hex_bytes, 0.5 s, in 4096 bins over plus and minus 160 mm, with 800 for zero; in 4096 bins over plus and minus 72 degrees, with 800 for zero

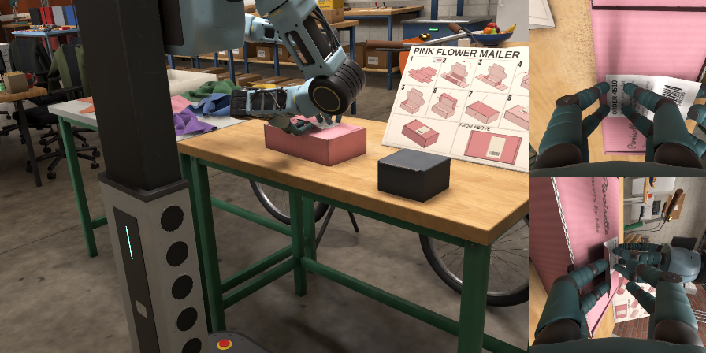R 88 349 1390, 73 34 59, 26 -94 22, 23, tips 18 -21 131, 19 18 131, -19 20 131, -19 -21 130. L 156 370 1441, 1 100 1, -78 1 -63, 17, tips 18 15 130, 19 -19 132, -19 -19 133, -19 14 131. Base. Camera 1282, -3 35 94, 100 7 0

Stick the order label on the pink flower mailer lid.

8048247FD800800800BD780080080080080380E8008008008007C780F7F281E8AC800800800E2380082080F8007BE80D8007C0812800848815800800800
